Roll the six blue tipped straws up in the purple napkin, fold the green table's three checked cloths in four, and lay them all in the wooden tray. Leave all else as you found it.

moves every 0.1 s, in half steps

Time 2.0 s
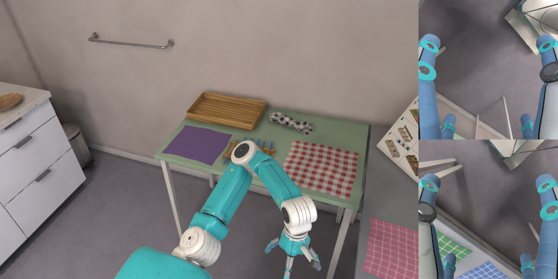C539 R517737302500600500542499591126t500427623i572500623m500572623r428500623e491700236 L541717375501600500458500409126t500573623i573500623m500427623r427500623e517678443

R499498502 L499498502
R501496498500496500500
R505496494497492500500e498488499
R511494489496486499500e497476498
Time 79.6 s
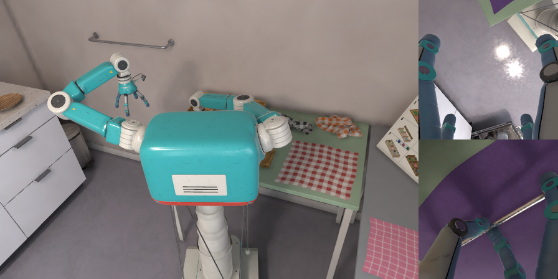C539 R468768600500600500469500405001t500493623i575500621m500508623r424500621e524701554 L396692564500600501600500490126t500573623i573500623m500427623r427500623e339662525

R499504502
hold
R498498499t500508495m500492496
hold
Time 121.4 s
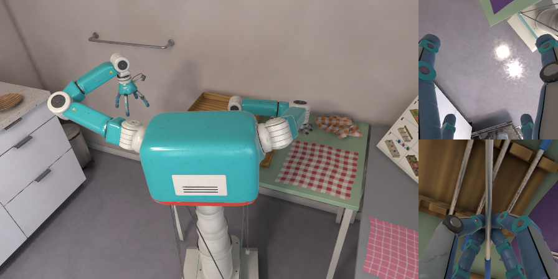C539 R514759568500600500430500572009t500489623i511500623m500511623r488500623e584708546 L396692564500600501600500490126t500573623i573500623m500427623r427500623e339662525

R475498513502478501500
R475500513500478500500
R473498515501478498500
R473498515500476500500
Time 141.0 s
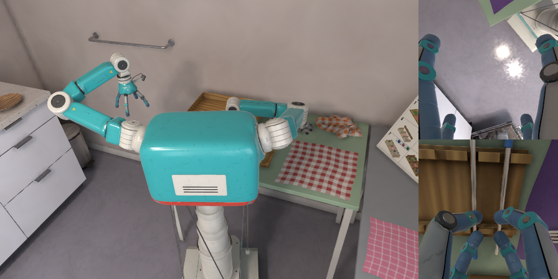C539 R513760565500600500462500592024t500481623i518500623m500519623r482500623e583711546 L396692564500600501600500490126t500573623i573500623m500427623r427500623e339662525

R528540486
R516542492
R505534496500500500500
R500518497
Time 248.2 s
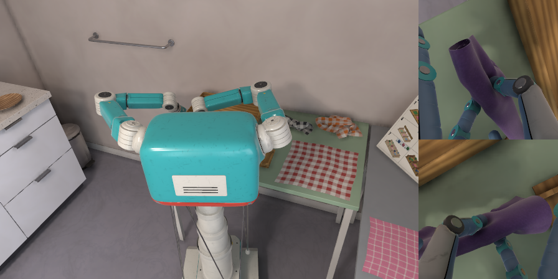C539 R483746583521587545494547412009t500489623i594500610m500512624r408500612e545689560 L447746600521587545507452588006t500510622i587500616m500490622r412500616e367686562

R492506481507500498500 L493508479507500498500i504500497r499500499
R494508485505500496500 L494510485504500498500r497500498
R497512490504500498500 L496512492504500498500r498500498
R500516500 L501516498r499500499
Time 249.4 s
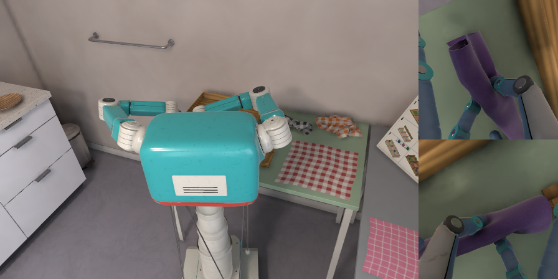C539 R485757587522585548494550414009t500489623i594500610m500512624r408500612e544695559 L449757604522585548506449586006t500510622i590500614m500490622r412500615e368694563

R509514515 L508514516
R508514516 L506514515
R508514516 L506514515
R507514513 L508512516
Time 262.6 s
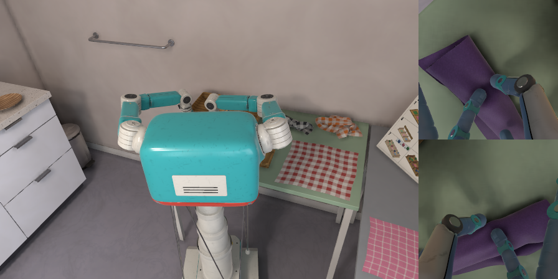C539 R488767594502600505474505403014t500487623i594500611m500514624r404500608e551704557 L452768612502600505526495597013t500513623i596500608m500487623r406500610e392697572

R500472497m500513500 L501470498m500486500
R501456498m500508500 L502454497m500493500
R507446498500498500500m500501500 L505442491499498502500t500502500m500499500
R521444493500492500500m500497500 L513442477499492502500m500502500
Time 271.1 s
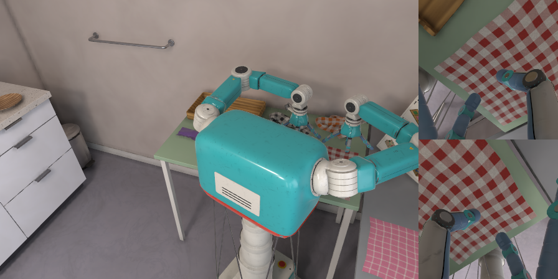C539 R628732510500600500464500407030t500479623i594500611m500522624r404500608e659685444 L582732534500600500536500593030t500522623i596500608m500478623r406500610e524677578

L498498499
hold
R500498497
hold
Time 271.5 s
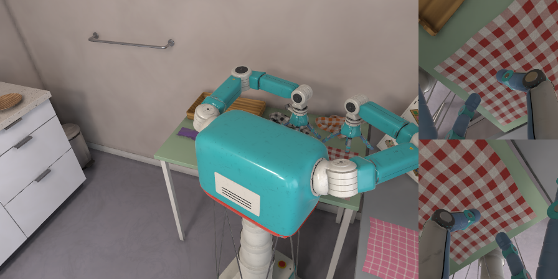C539 R629732510500600500464500407030t500479623i594500611m500522624r404500608e659685444 L582732534500600500536500593030t500522623i596500608m500478623r406500610e524677578

hold
R500510500 L500510500 B500500500
R502526501 L502526501
R501540498 L500542497
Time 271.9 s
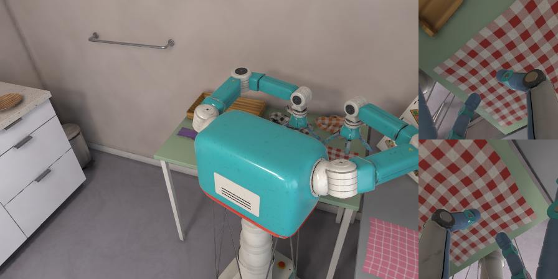C539 R628735509500600500464500407030t500479623i594500611m500522624r404500608e659686444 L581735533500600500536500593030t500522623i596500608m500478623r406500610e524679577

R504554505 L505556504
R507568508 L507568508
R505570504 L505572504
R503572502 L503574500501500498500
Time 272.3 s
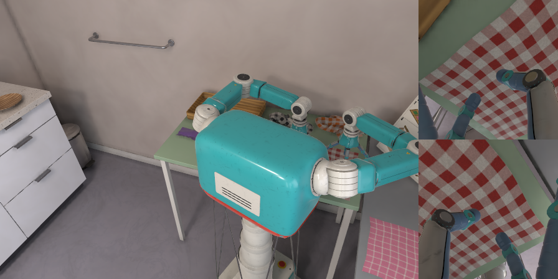C539 R630750511500600500464500407030t500479623i594500611m500522624r404500608e659694444 L583750535499600500536501593030t500522623i596500608m500478623r406500610e525688577

R505572504 L503574502
R503568502 L503568502
R500558500500500500500 L502560501
R498542499 L500544500
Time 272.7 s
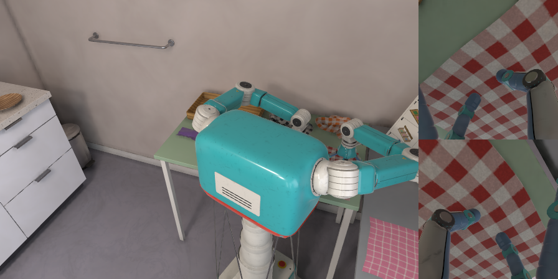C539 R631765512500600500464500407030t500479623i594500611m500522624r404500608e657702445 L584766536500600500536500593030t500522623i596500608m500478623r406500610e525697576

R498530499 L498530499
R498516499 L498516499
hold
hold
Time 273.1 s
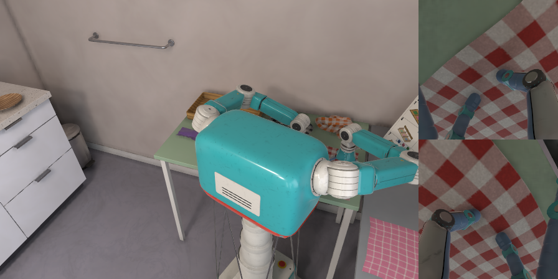C539 R631770512500600500464500407030t500479623i594500611m500522624r404500608e656705445 L584770536500600500536500593030t500522623i596500608m500478623r406500610e525700575

hold
L498498499
R501500498 L498500499
R498502499 L498502499
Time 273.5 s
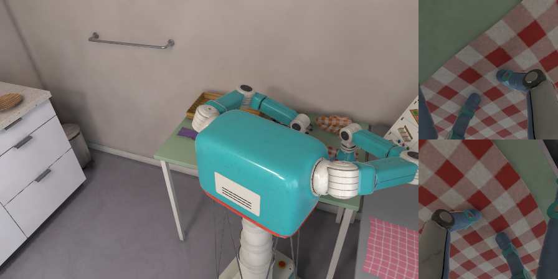C539 R631770512500600500464500407030t500479623i594500611m500522624r404500608e656705445 L584770536500600500536500593030t500522623i596500608m500478623r406500610e525700575

R498504499 L498504499
R498504499 L498504499
R500504500 L498502499
Rt500499500 L498504499
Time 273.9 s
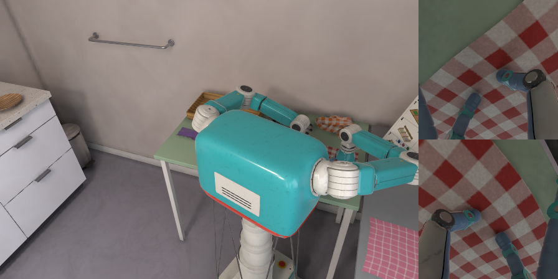C539 R631771512500600500464500407029t500479623i594500611m500522623r404500608e656705445 L584771536500600500536500593030t500522623i596500608m500478623r406500610e525701575

Rm500500499
L498504499
R498502499
Rt500498500
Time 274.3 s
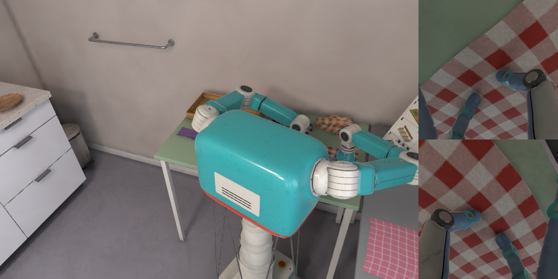C539 R631771513500600500464500407029t500479623i594500611m500522622r404500608e656705445 L584772536500600500536500593030t500521623i596500608m500478623r406500610e525701575

Rm500500501
Rt500497501 Lt500501501
Rt500498501i502500498 Lm500500501
Rt500503499i501500499m500495498r500500501
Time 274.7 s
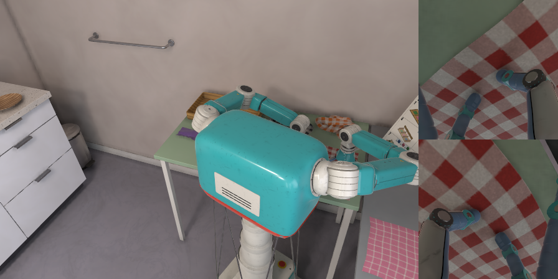C539 R631771512500600500464500407029t500478623i594500611m500521623r404500608e656706445 L584772536500600501536499593030t500521623i596500608m500478623r406500610e525701575

Rt500513494i499500500m500482491r502500502 Lt500496500m500504500r498500498
Rt500524487i498500502m500468479r504500504 Lt500495500m500505500
R501500498t500528480i497500503m500465469r505500504 L498502499t500495500m500505500
Rt500519486i496500503m500476479r505500504 Lt500496500m500505500
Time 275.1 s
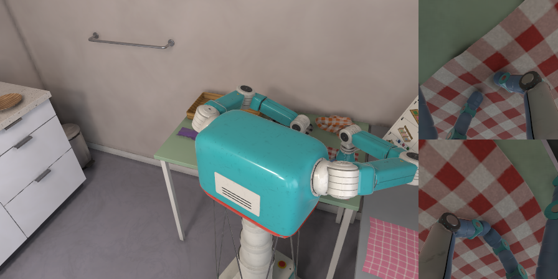C539 R631771512500600500464500407000t500494616i591500613m500502613r406500610e656706445 L584772536500600500536500593022t500518623i596500608m500482623r406500611e525701575

R498496499t500491508i506500495m500512511r497500497 L498498499500500500500t500496500m500505500
Rt500492508 Lt500496500m500505500
Rt500496506m500509509 L500498500t500496500m500505500
Rt500503502m500501503 Lt500496500m500505500
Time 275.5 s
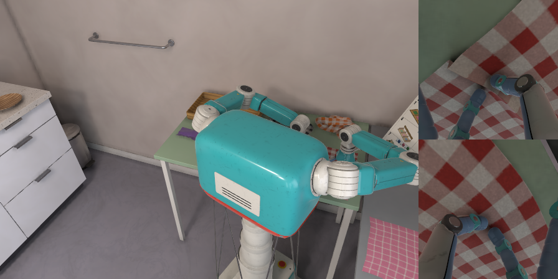C539 R631771512500600500464500407006t500490621i594500610m500509621r405500609e656706445 L584771536500600500536500593012t500513623i596500608m500487623r406500611e525701575

Rt500506502m500498502 Lt500496500m500505500
R498500499t500507501m500497501 L498496499t500495500m500505500
R500492500t500506500m500496500 L500488500t500495500m500505500
R500482503t500506500m500494501 L502478504t500495500m500505500
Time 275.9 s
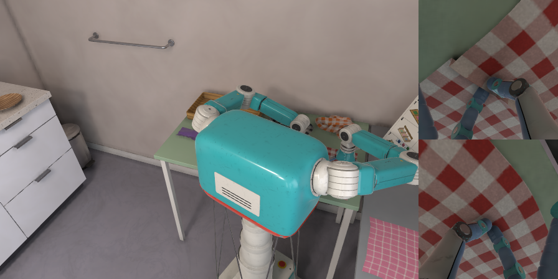C539 R631770513500600500464500407000t500497624i596500609m500508624r404500608e656705445 L584771536500600500536500593001t500507623i596500608m500493624r406500611e525700575

R502468507m500492501 L504468505t500495500m500507502
R501460508t500504499m500491500 L502462507t500494499m500508501
R501464508t500515491i499500500m500477487r502500502 L502466507t500492498m500509498
R501472506t500501498i498500502m500495497r503500502 L502474504t500484490i499500501m500528484r499500499
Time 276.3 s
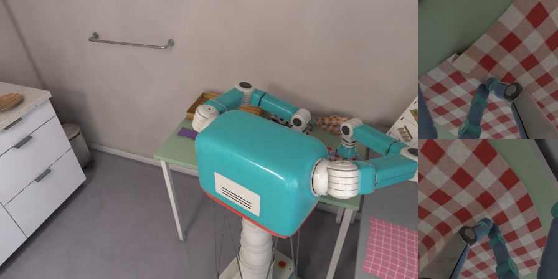C539 R631763514500600500464500407000t500497625i595500609m500505627r404500609e656702446 L585764537500600500536500593000t500505625i596500608m500493628r406500611e525696576

R500482503t500500498i499500501m500497496r502500502 L502482501t500472478i497500502m500546463r501500501
R500492500r499500500 Lt500465466i495500504m500554442r504500503
Ri501500499 Li495500504r505500504
Rt500511493i496500503m500483488r505500504 Li495500504r505500504
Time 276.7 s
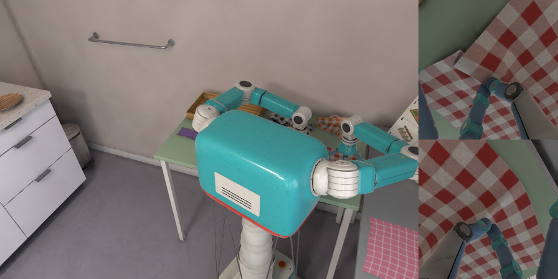C539 R632761515500600500464500407000t500496624i595500610m500506625r404500609e657701447 L585762537500600500536500593000t500506625i592500612m500496627r410500614e525695576

Ri493500506m500482488r507500506 Li495500504r506500504
Rt500510494i492500506m500484490r508500506 Li494500504r504500503
Rt500506496i492500506m500489493r508500506 Li494500504
Rt500501499i496500503m500495497r504500503 Li494500503r502500501
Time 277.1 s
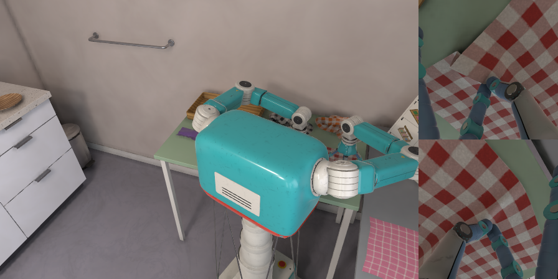C539 R632761515500600500464500407000t500497623i587500616m500505624r413500616e657701447 L585762538500600500536500593000t500507625i586500616m500496627r414500617e525695576

Ri501500499m500495497r499500499 Li494500503r501500500
Rt500502498i505500496m500494496r495500496 Li495500503
Ri506500496r494500496 Lr503500502
Rt500503498 Li497500502r505500503
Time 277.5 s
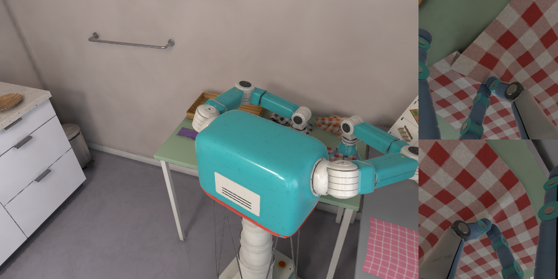C539 R632761515500600500464500407000t500496623i585500618m500506624r415500618e657701447 L585762538500600500536500593000t500507625i580500619m500496627r416500618e525695576

Rt500503498 Li496500502
Lr502500501
Lr501500500
Lr501500500
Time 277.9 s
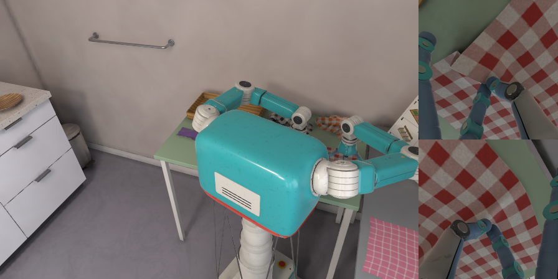C539 R632761515500600500464500407000t500496622i589500615m500506624r411500615e657701447 L585762538500600500536500593000t500507625i576500621m500496627r421500620e525695576

Lr502500501
Rt500502499i502500498m500495497r498500498 Lr503500501
R498498496t500495500i503500497m500503499r497500497
R498500493t500485501m500513500
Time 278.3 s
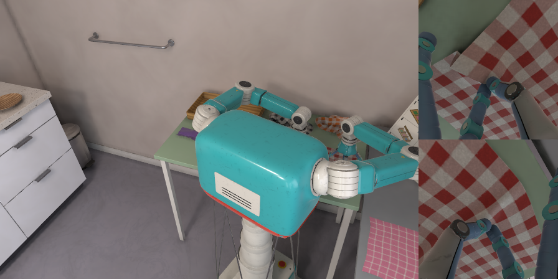C539 R631761515500600500464500407000t500495622i589500615m500506623r411500615e657701447 L585762538500600500536500593000t500507625i576500621m500496627r424500622e525695576

R497504490t500481500i504500497m500518500r496500497
R496506489t500486500
R497508490
R496510492i503500497m500503500r497500497
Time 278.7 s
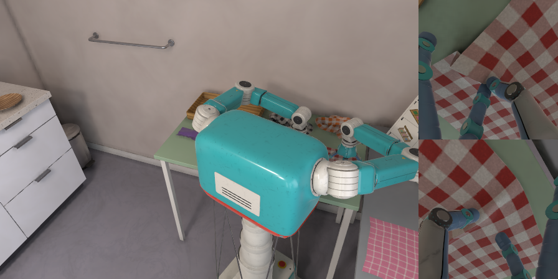C539 R631763513500600500464500407031t500477623i591500613m500521623r409500613e657702445 L585762538500600500536500593000t500507625i576500621m500496627r424500622e525695576

R496510495t500500501i503500497r497500497
R498512499t500501500i503500497r497500497
R500512500t500501500i502500498r498500498
R498512499
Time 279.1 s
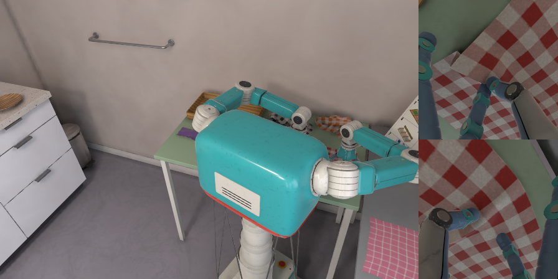C539 R631766512500600500464500407033t500477623i591500613m500523623r409500613e657703445 L585762538500600500536500593000t500507625i576500621m500496627r424500622e525695576

R500512497t500501500m500499500
R500510497i504500497r496500497
R498506499
R498504499
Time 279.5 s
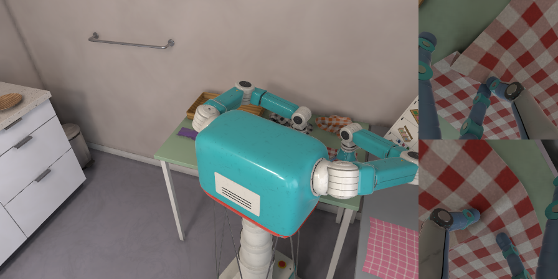C539 R631769512500600500464500407031t500478623i591500613m500522623r409500613e656705445 L585762538500600500536500593000t500507625i576500621m500496627r424500622e525695576

Ri503500497r497500497
Ri503500497r497500497
Ri503500497r497500497
hold
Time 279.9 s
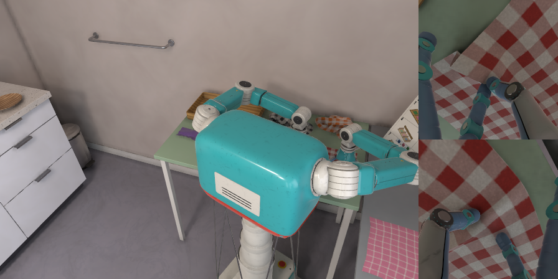C539 R631770512500600500464500407031t500478623i593500611m500522623r407500611e656705445 L585762538500600500536500593000t500507625i576500621m500496627r424500622e525695576

hold
R498500499
R498502499
R498504499
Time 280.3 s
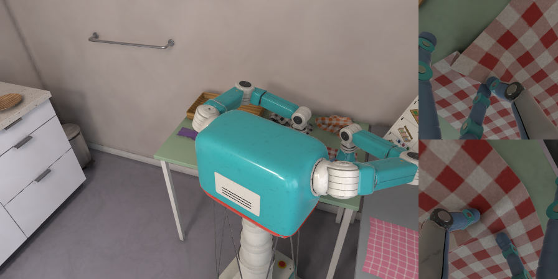C539 R631770512500600500464500407031t500478623i593500611m500522623r407500611e656705445 L585762538500600500536500593000t500507625i576500621m500496627r424500622e525695576

R500504500
R498504499
R498504499
L500498500
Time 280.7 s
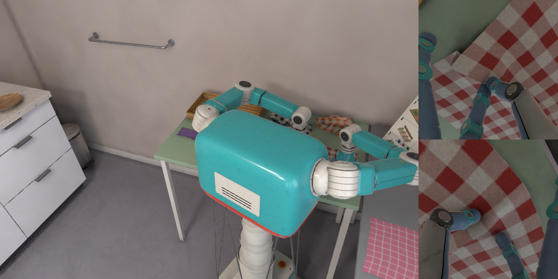C539 R631771512500600500464500407030t500479623i593500611m500522623r407500611e656706445 L585762537500600500536500593000t500507625i576500621m500496627r424500622e525695576

hold
Rt500499501
hold
hold
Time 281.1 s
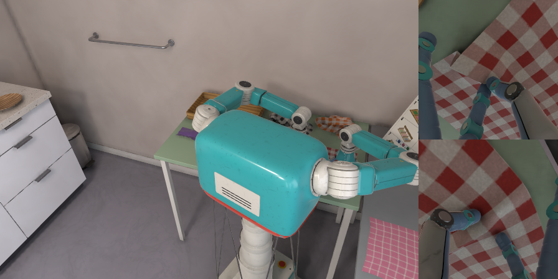C539 R631771513500600500464500407029t500479623i593500611m500522623r407500611e656706445 L585762538500600500536500593000t500507625i576500621m500496627r424500622e525695576

Rt500504501m500496501
Rm500496500
Rt500505500m500495500
Rt500506500m500495500
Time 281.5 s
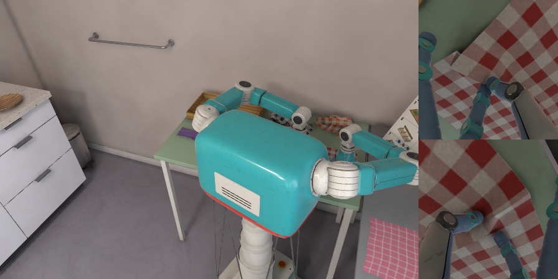C539 R631771513500600501464501407023t500482623i593500611m500519623r407500611e656706445 L585762538500600500536500593000t500507625i576500621m500496627r424500622e525695576

R499502494t500505500m500495500
Rt500505500m500495500
R500504497t500505500m500495500
Rt500504500m500495500
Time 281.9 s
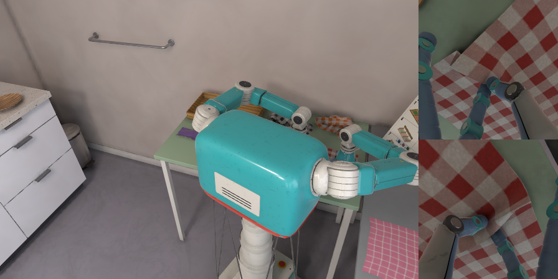C539 R631771513500600500464500407009t500490623i593500611m500513623r407500611e656706445 L585762538500600500536500593000t500507625i576500621m500496627r424500622e525695576

Rt500504500m500496500
Rt500505500m500495500
Rt500502499m500496499
R498504496t500515490i501500499m500478486r499500499
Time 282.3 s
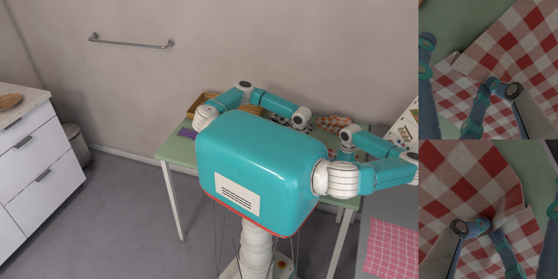C539 R631770513500600500464500407003t500493624i594500611m500510623r406500611e656706445 L585762538500600500536500593000t500507625i576500621m500496627r424500622e525695576

Rt500526479i499500501m500465469r501500501
R500502497t500531472i496500503m500461457r504500503
Rt500530473i495500504m500462459r505500504
Ri495500504r505500504
Ri495500504r505500504
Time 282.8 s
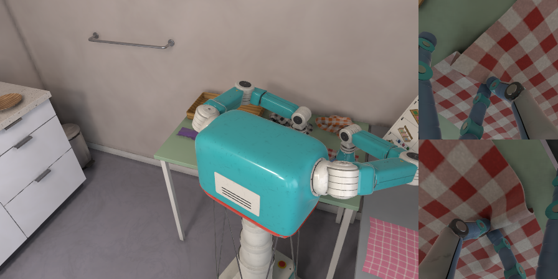C539 R631771513500600501464501407000t500495622i589500615m500506621r411500615e656706445 L585762538500600500536500593000t500507625i576500621m500496627r424500622e525695576

hold
R500504497
hold
Rm500463461
R500502497
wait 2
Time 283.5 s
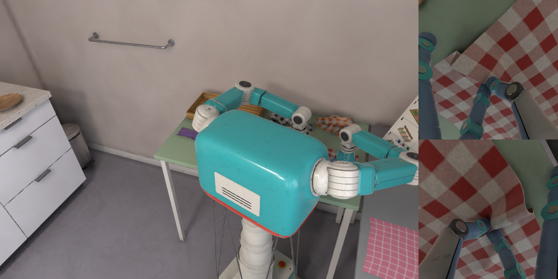C539 R631771513500600500464500407000t500495622i585500617m500506621r415500617e656706445 L585762538500600500536500593000t500507625i576500621m500496627r424500622e525695576

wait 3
R500504497
hold
hold
R501494498 L500490503
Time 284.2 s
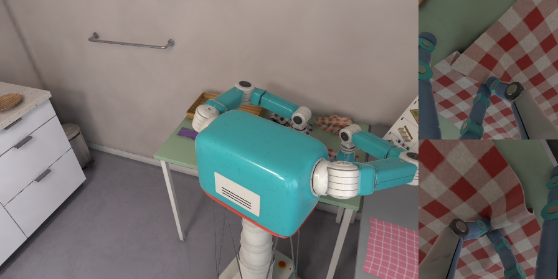C539 R631771513500600500464500407000t500495622i585500618m500506621r415500617e656706445 L585762538500600500536500593000t500507625i576500621m500496627r424500622e525695576

R502486501 L502482504
R504472508 L504474508
R504460511 L504468511
R505452514 L505462514503500500500
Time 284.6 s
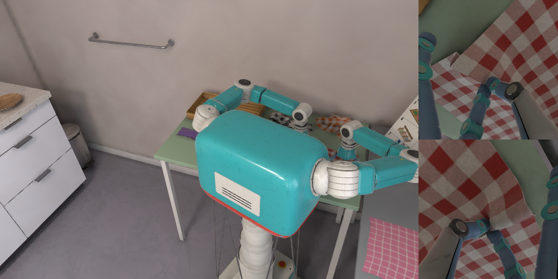C539 R632766514500600500464500407000t500495622i585500618m500506621r415500617e656703446 L586757539500600500536500593000t500507625i576500621m500496627r424500622e525693577

R506450515 L506460515
R506450515 L506460515504500498500
R507450518501500498500 L507458518
R505450519503500500500 L507458518504500498500
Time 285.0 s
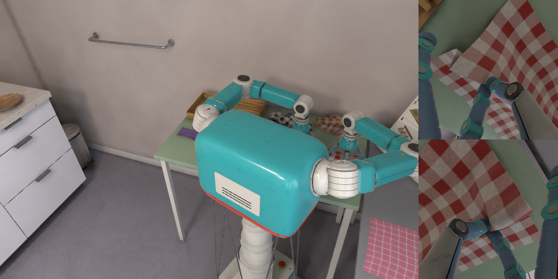C539 R633757517500600500464500407000t500495622i585500618m500506621r415500617e656698449 L587750543501600503536497593000t500507625i576500621m500496627r424500622e524688578

R507450518504500498500 L507460518
R508452519504500498500 L506460515504500498500
R510450520504500498500 L508458516504500498500
R508450522504500498500 L508458519504500498500
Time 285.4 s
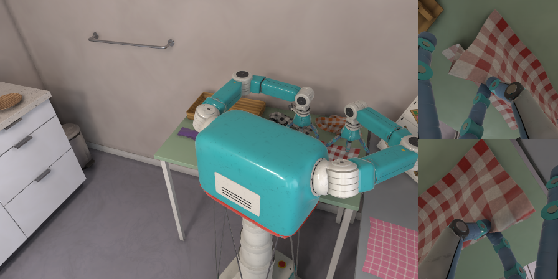C539 R635745522501600503464503407000t500496622i585500618m500506621r415500618e656693451 L590740547503600505536494593000t500507625i576500621m500496627r424500622e524683578

R508452522504500498500 L508462519504500498500
R508452522505500496500 L510464520504500498500
R510454523505502496500 L510466523504500498500
R512458527507500498500 L512472524505500496500m500550444
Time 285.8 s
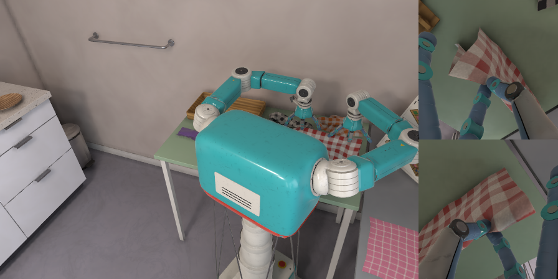C539 R638735528503600506464507407000t500496622i585500618m500506621r415500618e655688454 L592733552504600508536491593000t500507625i576500621m500497627r424500622e524678578

R512464530507500498500e495492506 L512476530507500498500e500480497
R516470535507500498500e490482520 L513478533507500498500
R518474539505500496500 L514480534507500498500
R517476541508500496500 L516482535508500496500
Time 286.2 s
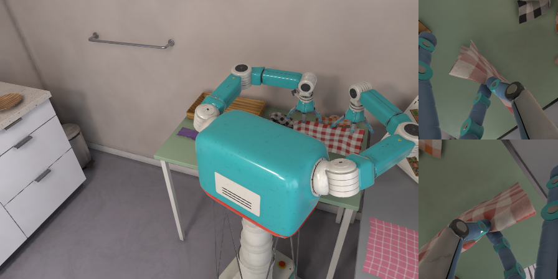C539 R641729534505599511464512407000t500496622i585500618m500506621r415500618e653684459 L595729559506599512536486592000t500507625i576500621m500497627r424500622e524675577

R517480541509500495500 L514484534508500496500
R518480539508500496500 L514484531505500496500
R514482534507500498500 L512484530505500496500
R510484526507500498500 L508486522
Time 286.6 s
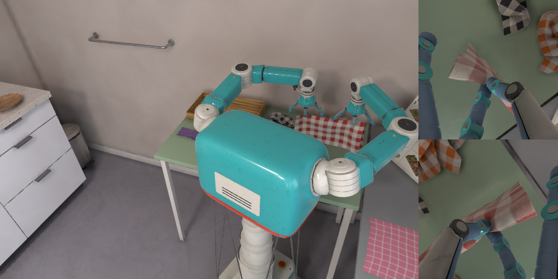C539 R645725544507598516465518408000t500496622i585500618m500506621r415500618e650682464 L599726567508598517535481592000t500506625i576500621m500497627r424500622e524673577

R509488517505500496500 L505490514504500498500
R504494508 L502496507
L500496503
hold
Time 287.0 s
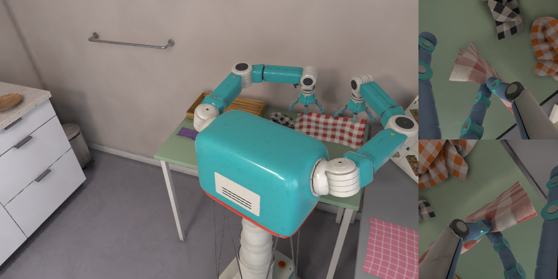C539 R647724547509598519465520408000t500496622i585500618m500506621r415500618e649682465 L600725569509598519535479591000t500506625i576500621m500497627r424500622e525673577

hold
Lt500464467
R500498500
hold
